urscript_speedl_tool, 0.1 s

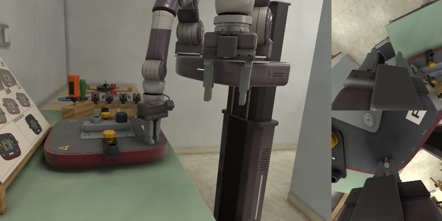R -34 282 773, 0 100 0, 70 0 71, 17. L 123 82 493, 0 100 -1, -93 0 37, 58. Base. Camera 1156, 1 23 97, 100 -4 0

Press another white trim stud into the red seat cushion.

speedl(in_tool([0.000, 0.000, 0.000, 0.00, 0.00, 0.00]), a=5) # right
rq_move(254) # right
speedl(in_tool([0.000, 0.000, 0.000, 0.00, 0.00, 0.00]), a=5) # left
rq_move(98) # left
set_base([0.000, 0.000, 0.00])
